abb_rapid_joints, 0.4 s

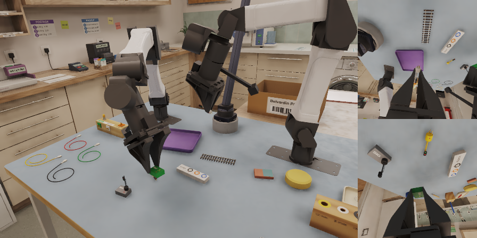R joints 37 35 71 48 66 -41, 432 35 78, 7 56 -82, -99 12 -1, 24. L joints 58 -9 103 64 79 -25, 199 56 163, 4 -40 -92, 99 10 0, 10. Camera 755 422 424, -69 -61 -40, -64 76 -6
T_ROB_R: MoveAbsJ [37.1,35.1,71.2,47.9,66.1,-40.9], vmax, fine, tool0;
T_ROB_R: g_MoveTo 24.0;
T_ROB_L: MoveAbsJ [57.7,-8.6,103.3,64.1,79.5,-24.5], vmax, fine, tool0;
T_ROB_L: g_MoveTo 10.3;

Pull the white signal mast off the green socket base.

T_ROB_R: MoveAbsJ [38.0,45.3,62.9,50.4,68.6,-42.8], vmax, fine, tool0;
T_ROB_R: g_MoveTo 14.0;
T_ROB_L: MoveAbsJ [57.8,-7.9,103.2,65.0,81.0,-23.0], vmax, fine, tool0;
T_ROB_L: g_MoveTo 0.3;
